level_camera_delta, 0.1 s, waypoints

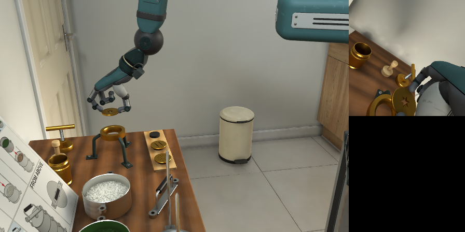R -190 380 871, -3 100 1, -99 -3 16, 27, tips 16 18 107, 16 76 108, 6 45 62. Base. Camera 1371, -1 41 91, 100 3 0

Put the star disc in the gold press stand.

R500501499500500500485t500504499i501495499m500499501 B501500500
